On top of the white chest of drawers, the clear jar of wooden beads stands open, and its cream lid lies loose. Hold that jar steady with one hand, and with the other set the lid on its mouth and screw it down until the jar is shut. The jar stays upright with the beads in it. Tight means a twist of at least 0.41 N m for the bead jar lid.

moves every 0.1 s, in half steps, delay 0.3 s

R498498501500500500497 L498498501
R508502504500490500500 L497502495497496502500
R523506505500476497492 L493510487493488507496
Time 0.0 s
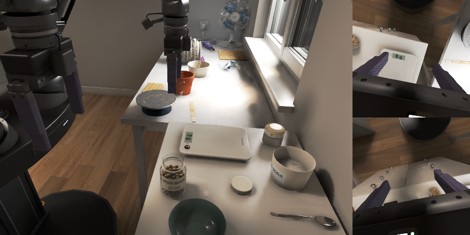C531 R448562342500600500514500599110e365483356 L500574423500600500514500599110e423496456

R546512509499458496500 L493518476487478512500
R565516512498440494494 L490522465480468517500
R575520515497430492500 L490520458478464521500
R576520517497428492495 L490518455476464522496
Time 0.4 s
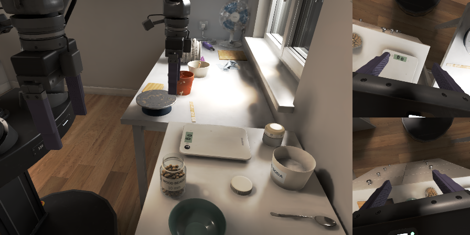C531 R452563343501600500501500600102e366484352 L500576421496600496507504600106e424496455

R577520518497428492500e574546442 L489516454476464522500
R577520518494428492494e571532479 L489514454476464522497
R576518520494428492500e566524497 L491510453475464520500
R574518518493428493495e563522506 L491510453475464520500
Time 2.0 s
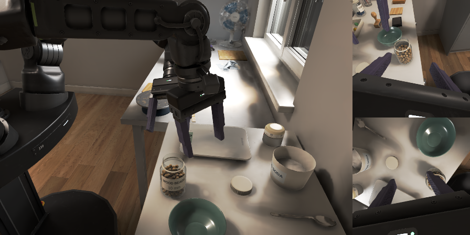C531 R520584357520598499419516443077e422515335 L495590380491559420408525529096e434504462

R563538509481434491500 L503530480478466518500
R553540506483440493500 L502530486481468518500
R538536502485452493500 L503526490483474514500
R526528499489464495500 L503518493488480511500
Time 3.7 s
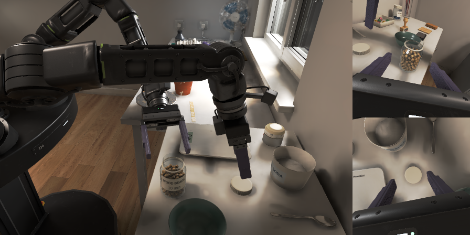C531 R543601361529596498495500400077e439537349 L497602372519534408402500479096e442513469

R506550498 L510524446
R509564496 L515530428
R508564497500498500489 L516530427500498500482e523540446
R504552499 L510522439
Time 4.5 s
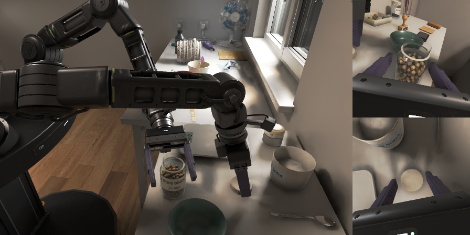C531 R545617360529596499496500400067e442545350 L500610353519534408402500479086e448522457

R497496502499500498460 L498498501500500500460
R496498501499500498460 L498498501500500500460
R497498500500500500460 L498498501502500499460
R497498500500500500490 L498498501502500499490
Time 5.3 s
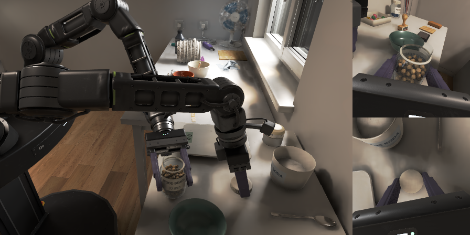C531 R546619360529596498496500400055e442546350 L501610351520535408402500479065e449524455

hold
hold
hold
hold
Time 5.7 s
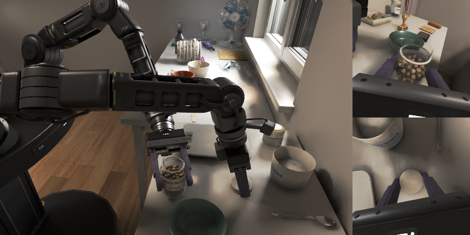C531 R546619360529596498496500400055e442547350 L501610351520535408402500479065e449524455

hold
L497498502
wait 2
L498498501
hold
R496494501
R493472500502502499500
R489444498
R480420500500500500500
R468408501498498501500
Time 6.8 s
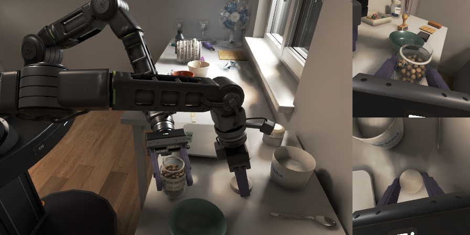C531 R545618360529596499495500400055e442546350 L501610351520535408402500479065e448524455

R454408501500496500500
R440418499501494502500e456434453
R422436497e445436444
R409458496501496502500e433432445
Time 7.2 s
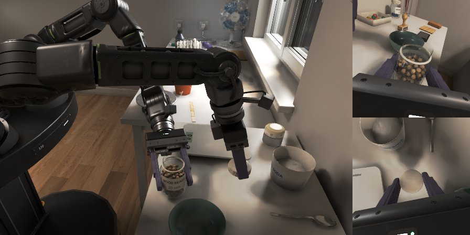C531 R541600360530595498496500400055e438535346 L501610351520535408402500479065e448524455

R400478498501494502500e425434450
R397492497e424442459
R406504499501496502500
R416510499500496503500
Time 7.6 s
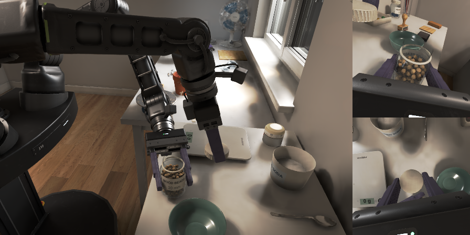C531 R524588359530595500499500400055e425519334 L501610351520535408402500479065e449524455

R436512499
R456510500501498502500
R476504500
hold
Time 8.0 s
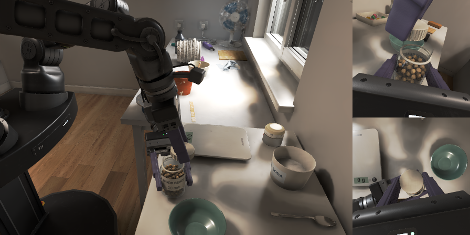C531 R504589358530595500502500400055e408507327 L501610351520535408402500479065e449524455

hold
hold
hold
hold
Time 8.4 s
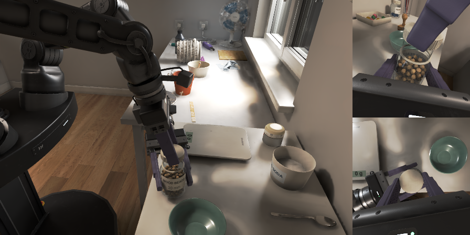C531 R500590358529596501503500400055e404504326 L501610351520535408402500479065e449524455

R500498503
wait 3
R498504501
R500508500
R500512500
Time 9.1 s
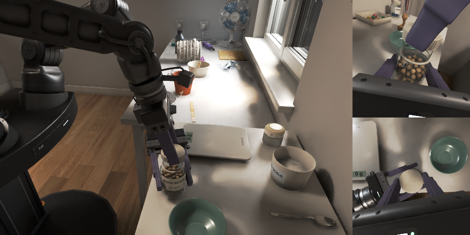C531 R500590358529596501503500400055e404504326 L501610351520535408402500479065e449524455

R498512501
R497510502
R498506501
hold
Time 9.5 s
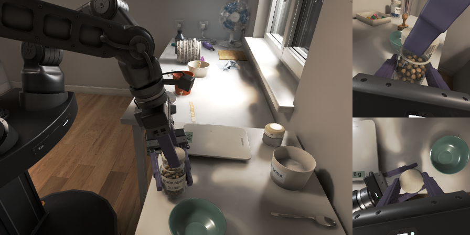C531 R501593358529596501503501400055e405505326 L501610351520535408402500479065e449524455

R498500501
hold
hold
R498502501
R498506501500502500500
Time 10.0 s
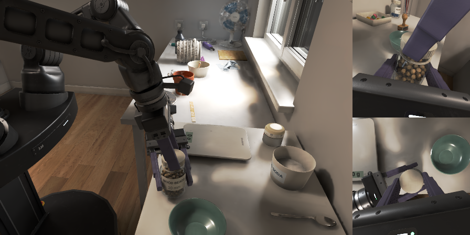C531 R501594358529596501503500400055e405505326 L501610351520535408402500479065e449524455

R497506500500516500500
R497502500500534500500
R499504498500564500500 L498498501
R498504497501590502500
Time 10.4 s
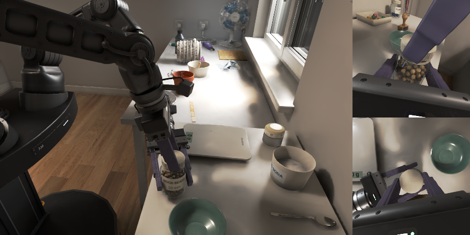C531 R501595358529596501501500400055e406506326 L501611351520535408402500479065e449524455

R498504497506602508500
R496504498512604513500
R494504499522604516500 L498498501499500498500
R494504499528604515500e540536504
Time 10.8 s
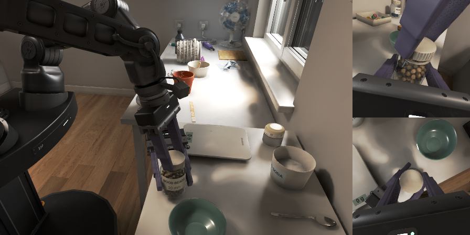C531 R500595358525596486450500413055e409504332 L501611351519535408402500479065e449524455

R496504501526604509500
R496504501522604504500
R494504502516606501500
R494504502507606500500
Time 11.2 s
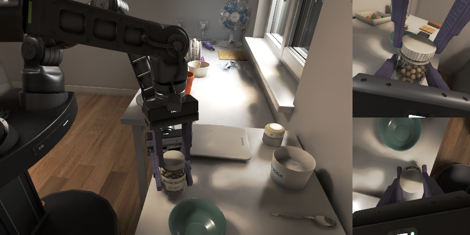C531 R500595357503600492403501474055e418510337 L501611351519535408402499479065e449524455

R494504502503604500500
R497504502502604503500
R497504502502604503500
R495504503503604500500
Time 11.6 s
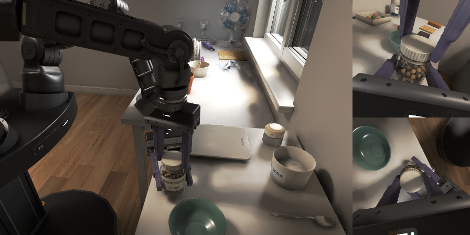C531 R499596357501600499414502550055e418509337 L501611351519535408402500479065e449524455

R495504503503606500500
R498504504503606500500e504500509
R498504504503606500500
R498504504502604499500
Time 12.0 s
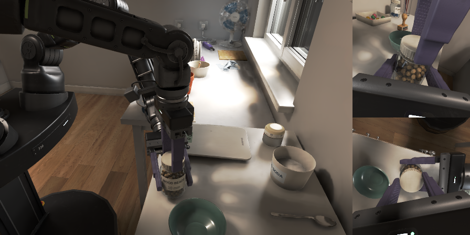C531 R499596358500600499474501597055e418507341 L501611351519535408402500479065e449524455

R501504504502604499500
R501504504503604498500
R501504502502604496500
R501504502500604497500
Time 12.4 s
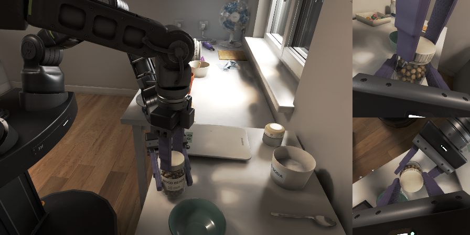C531 R499596358499600499551502586055e419506345 L501610351520534408402501479065e449524455

R501504502500590497500
R501504502500576497500
R501504502500560497500
R500504500500544497500
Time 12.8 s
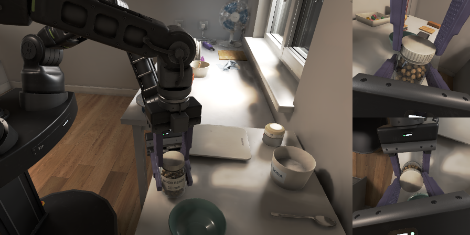C531 R499596359498600500596502528055e419505348 L501610351519534408402501480065e449524455

R500504500500526497500
hold
hold
R500504500499504498511 L500498500500496500514
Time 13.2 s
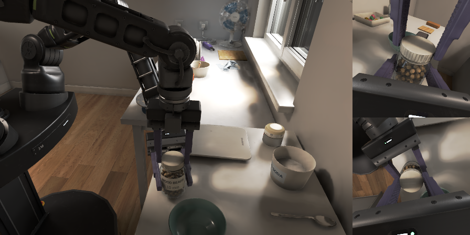C531 R499596359499600501600501492055e419505351 L501611351518534408402500481064e449524455

hold
hold
hold
hold
hold
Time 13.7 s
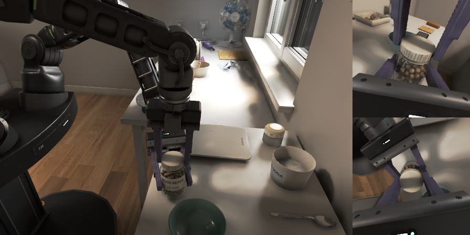C531 R499596359498600500600502491055e419505351 L501611351518534408402500481064e449524455

R497494502500502497512 L498498504500498500518
R497482502 L496492518
R497464502 L492484537
R497446502 L488474558
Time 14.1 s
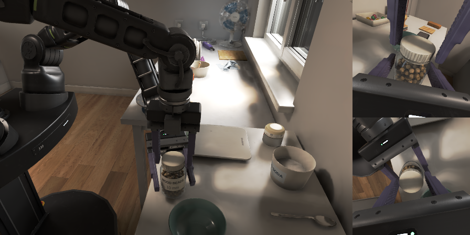C531 R500597359499600500599501490066e419505351 L501610351519534408402500479078e449524455

R492436503 L484466573
R487432502 L483460576
R481434501 L484458573
R478446501 L486464559
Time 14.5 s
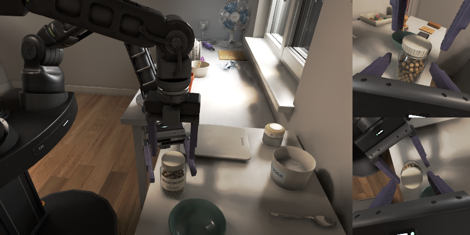C531 R499590359500600501599500489078e417503351 L500607359520534408402500479096e447519460

R480462502 L490472541
R488480501 L495484521
hold
R497498500
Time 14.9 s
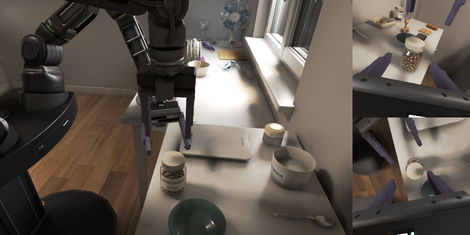C531 R496576359500600501599500489078e412499351 L496599374520534408402500478096e440510470

hold
hold
hold
hold
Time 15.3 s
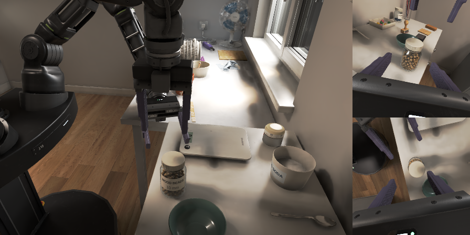C531 R495574359500600501599500489078e410498350 L496597377520534408402500479096e438509472

hold
hold
hold
hold
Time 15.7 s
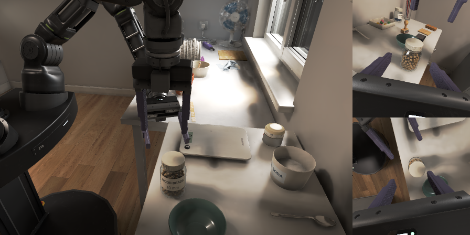C531 R495574359500600501599500489078e410498350 L496597377520534408402500479096e438509472

hold
hold
hold
hold
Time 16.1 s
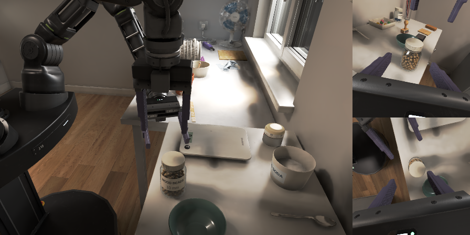C531 R495574359500600501599500489078e410498350 L496597377520534408402500479096e438509472

done
